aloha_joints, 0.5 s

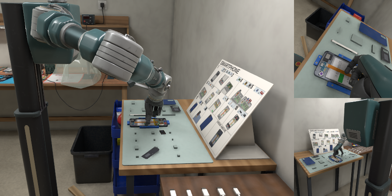R joints 78 50 -109 111 94 -43 -29, 391 -78 876, -16 -12 -98, 10 99 -14, 38, tips 15 10 114, 15 83 115, 6 43 74, -9 40 66, -22 39 60. Torso joints 765. Base. Camera 308 -979 1306, 9 94 -33, 100 -8 2
[1.361, 0.878, -1.900, 1.934, 1.642, -0.756, -0.503, 0.40, 0.015, 0.010, 0.114, 0.015, 0.083, 0.115, 0.006, 0.043, 0.074, -0.009, 0.040, 0.066, -0.022, 0.039, 0.060, 0.765, 0.000, 0.000, 0.000]

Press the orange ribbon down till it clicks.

[1.333, 0.858, -1.911, 1.908, 1.608, -0.736, -0.486, 0.40, 0.015, 0.010, 0.114, 0.015, 0.083, 0.115, 0.006, 0.043, 0.074, -0.009, 0.040, 0.066, -0.021, 0.040, 0.059, 0.765, 0.000, 0.000, 0.000]
